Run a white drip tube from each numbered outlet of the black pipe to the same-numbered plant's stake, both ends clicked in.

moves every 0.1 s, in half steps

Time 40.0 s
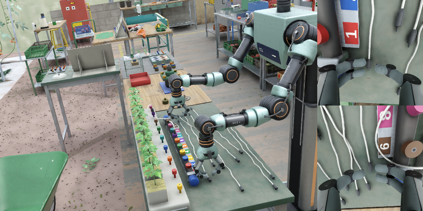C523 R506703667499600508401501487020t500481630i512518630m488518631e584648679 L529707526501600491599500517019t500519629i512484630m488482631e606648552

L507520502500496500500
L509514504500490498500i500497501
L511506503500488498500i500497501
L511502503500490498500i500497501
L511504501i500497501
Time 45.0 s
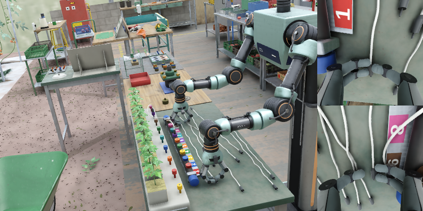C523 R509710661499600508401500485020t500481630i512518630m488518631e588650675 L534710520502600491597500524002t500511629i512493630m488491631e609648549

R513502503
R509506502500502500500
R502510501
R500510502
R500508502i500501501
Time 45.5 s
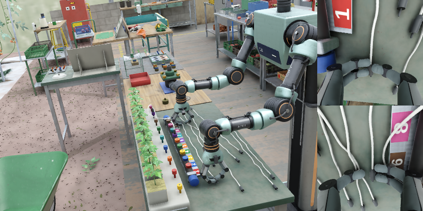C523 R511711661499600508401500488020t500481630i512517630m488518630e589651675 L534709520502600491597500524002t500511629i512493630m488491631e609648549

L500498502
Ri500502502
hold
Rt500504500i500498502m500496500
Rt500505500i500497501m500495500
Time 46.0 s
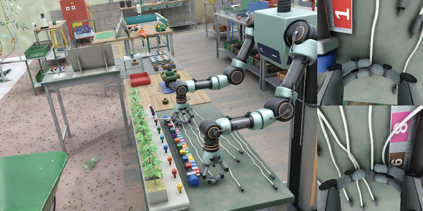C523 R511711661498600508401499488017t500482629i512516630m488517631e589651675 L534709520502600491597500524002t500511629i512493630m488491631e609648549

Rt500505500i500496501m500495500
Rt500504500i500496500m500495500
Rt500503500i500496500m500495500
Rt500503500i500496500m500495500
Rt500503500i500496500m500495500
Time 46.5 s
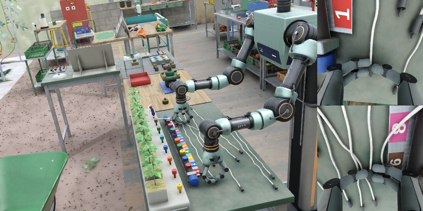C523 R510711661498600508401499488006t500487630i512512630m488510631e589651675 L534709520502600491597500524002t500511629i512493630m488491631e609648549

Rt500499500i500496501m500501500
Rt500498500i500496501
Ri500496500m500500499
Ri500495501
R505506503t500503499i500498499m500497499
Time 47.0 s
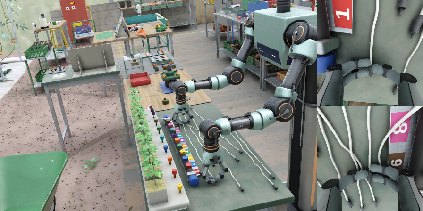C523 R510712661499600508401500488005t500487628i512507631m488511630e589650675 L534709520502600491597500524002t500511629i512493630m488491631e609648549

Rt500512493i500491494m500490494
Rt500520487i500485489m500483490
Rt500522484i500483488m500482488
hold
Rm500481488
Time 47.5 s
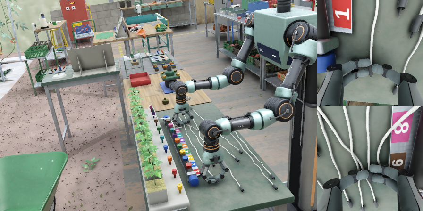C523 R511712661499600508401500488002t500489628i512506629m488510630e589650675 L534709520502600491597500524002t500511629i512493630m488491631e609648549

Ri500483489
Rt500522484
hold
hold
R501490504487506505500 L501484504510496508500
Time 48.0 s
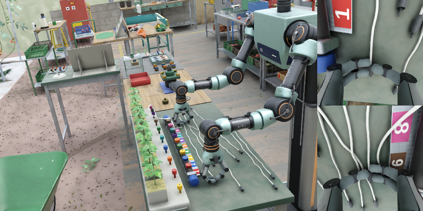C523 R511712661499600508401500488002t500489629i512506630m488510630e589650675 L534709520502600492597501525002t500511629i512493630m488491631e609648549

R501472504474514511500 L500468508518490516500
R497450505459522518500i500482487m500479487 L498450519526484522500t500482488i500514491m500516491
R495438503449526521500t500519485i500484489m500481489 L496440536533482527500t500483489i500513492
R492438502446526524500t500518486i500485490m500482490 L493436555536480530500t500482487i500514491m500516490
R485442499446526524500t500520484i500483488m500480488 L489438571538478530500t500480485i500516489m500518488
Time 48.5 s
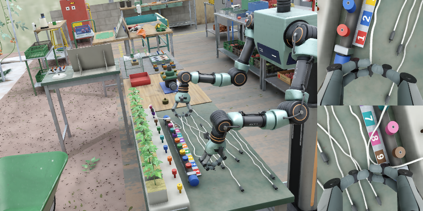C523 R509698660479593470403482513002t500489629i512506630m488510631e597657688 L532696530478596517590513541002t500511629i512493630m488491631e620649540

R481446498442528523500t500522482i500481487m500479487 L482440585539478532500t500478483i500517488m500520487
R476452496442528523500 L478444594539480532500t500478482i500518487m500521486
R476460494442528525500 L478448602539480532500
R475466492442528525500 L477450607539478532500t500478482
R475472490442528525500 L479456606539478532500
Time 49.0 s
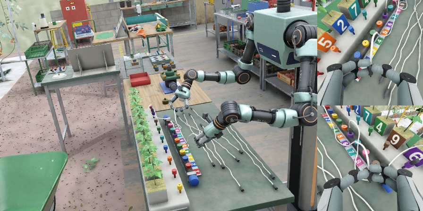C523 R501687658449560438415478548002t500489629i512506631m488510631e608661705 L525681556448575540575518564002t500511629i512493630m488491631e632654541

R474478488442528525500 L479460606539480532500t500479483i500517488m500520487
R475488490448526521500 L480466594536482530500
R477494489449526521500 L482470585534482529500
R481500490457522519500t500522483i500482487 L486478567529484524500t500482487i500515491m500517490
R486504493465518515500t500520485i500484489m500481489 L490484552526486520500t500483488i500513492m500516491
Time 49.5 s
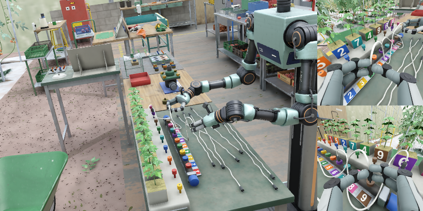C523 R494684655427520434432491573002t500489630i512506631m488510631e615662704 L520673579425546548559512580002t500511629i512493630m488491631e640661558

R488506493470516513500t500517488i500486491m500483491 L493490539521488518500
R490506492476514510500 L496492532518490516500
R487512491485508506500 L496492532524488521500
R485518491 L496494532530484523500
R490516492 L498496519526486520500
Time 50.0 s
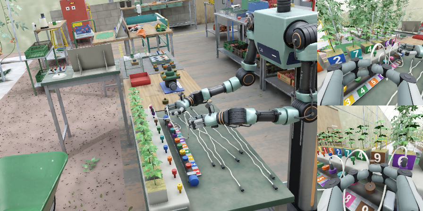C523 R490687653422506438438499579002t500489630i512506631m488510632e613662699 L518671587414523546548504587002t500511629i512493631m488491631e646664571

R495514497 L500498508516490515500
R500506498 L502498501508496508500
L502498501
hold
R502498500
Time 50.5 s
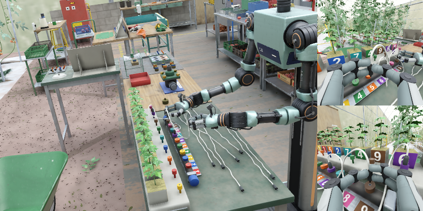C523 R490689652422506438438498578002t500489630i512506631m488510632e611662698 L517670588411513544544500590002t500511629i512493631m488491631e648664574

hold
hold
R502500500503500503500
R501502498504500507500
R501506498
R501506498
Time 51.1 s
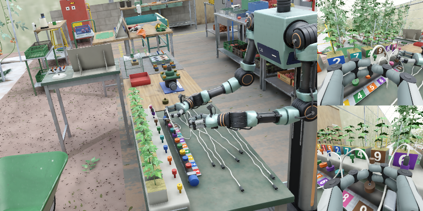C523 R489690652421505438438495578002t500489630i512506631m488510632e610662698 L517670588411514544545500590002t500511629i512493631m488491631e648664574

R501504494
R498500490
R495498489
R495496489
R498496492
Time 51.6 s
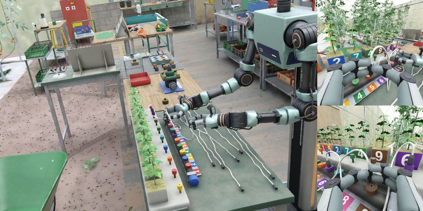C523 R488691650421505438438495578002t500489630i512506631m488510632e609662696 L517670588411514544545500590002t500511629i512493631m488491631e648664574

hold
R506496509
R510492514
R510486514
R507484511
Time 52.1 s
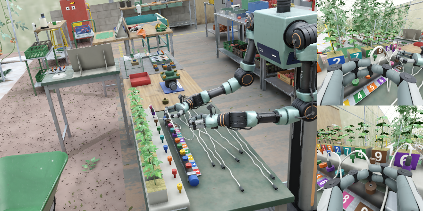C523 R489690651421505438438495578002t500489630i512506631m488510632e610662697 L517670588411514544545500590002t500511629i512493631m488491631e648664574

R505488505
R502494501
hold
hold
R502502501
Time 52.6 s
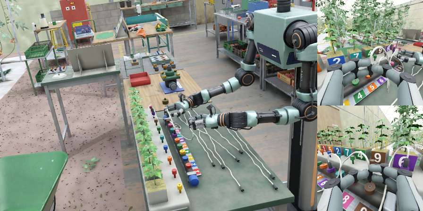C523 R489689652422505438438495578002t500489630i512506631m488510632e611662698 L517670588411514544545500590002t500511630i512493631m488491631e648664574

R502508501502500500500
R502510500
R502510500
R502510500
R502512501
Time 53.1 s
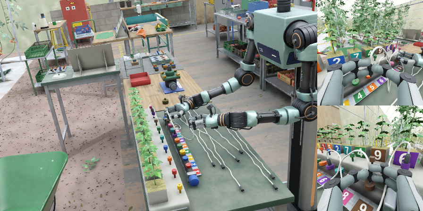C523 R490692652422506438438495578002t500489630i512506631m488510632e610662698 L517670588411514544545500590002t500511630i512493631m488491631e648664574

R505516503502500500500t500519486i500485489m500483489
R505522503t500521484i500483488m500481488
R503522503t500523481i500481486m500479486
Rm500478485
Rt500524480
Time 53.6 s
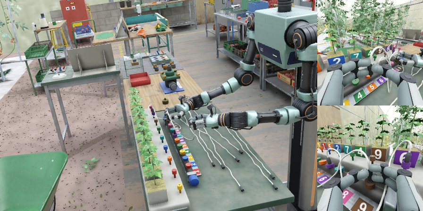C523 R490692652422505438438494578002t500489630i512506631m488510632e609662697 L518670588411513544545500590002t500511630i512493631m488491631e648664574

hold
R505518505503502497500
R506524507
R506530507503500497500
R506538509505500495500
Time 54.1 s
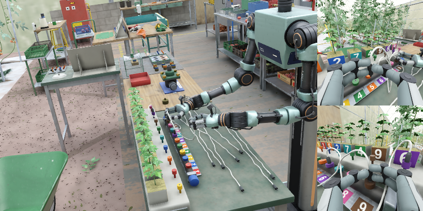C523 R490693652422506438438493578002t500489630i512506631m488510632e609662697 L518670587411513544545500590002t500511630i512493631m488491631e648664574

R507542511
R506536509
R506534509
R505522505501502496500
R502510501500502498500
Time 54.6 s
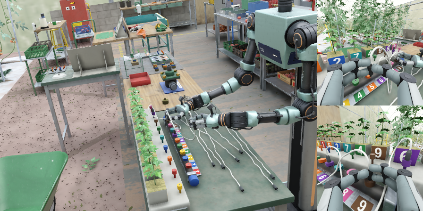C523 R490694652421506438438494578002t500489630i512506631m488510632e609662697 L518670587411513544545500590002t500511630i512493631m488491631e648664574

R502502500498500500500
R500494500496500501500
hold
hold
hold
hold
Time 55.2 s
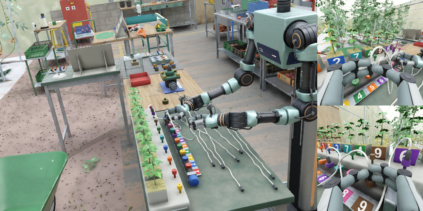C523 R490694652421505438438495578002t500489630i512506631m488510632e610662697 L517670588411514544545500590002t500511630i512493631m488491631e648664574

Rt500523480
Rt500517486i500487490m500485489
Rt500503496i500501497m500497496
Rt500493500i500511499m500507498
R501496498t500491501i500513500m500509499
R504494501t500491501i500512500m500509500
R522488515t500495500i500505501m500505501
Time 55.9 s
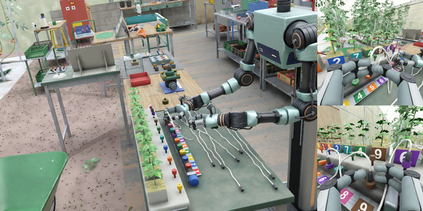C523 R490693652421505438438495578019t500481630i512517631m488517630e610662697 L517670588411514544545500590002t500511630i512493631m488491631e648664574

R542478529502500500500t500499499i500501500m500501500
R562472536506498499500t500501499
R572468540507496496500m500499500
R573470538515492492500t500501500
R568472533520488491500
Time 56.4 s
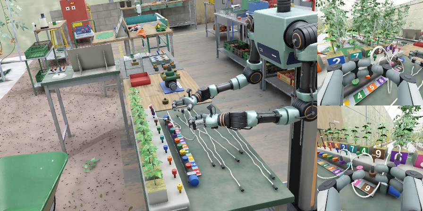C523 R505686661423512437436492576020t500481629i512518631m488518630e627663708 L518670588411513544545500590002t500511630i512493631m488491631e648664574

R570474532526484487500
R577474535530482487500
R588472538535480483500 L502498500500498500500
R596472538538478480500
R600472537544476479500
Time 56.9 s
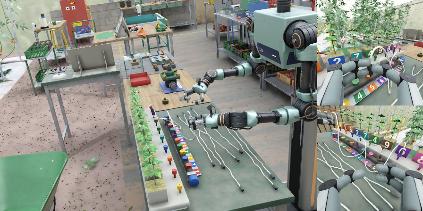C523 R526680670438541433422482560020t500481629i512518631m488518630e639654733 L517670588411514543544500590002t500511629i512493631m488491631e648664574

R590476531546474478500
R563482522542476479500
R535490510533482482500
R515492502522488488500
R506494501515492492500
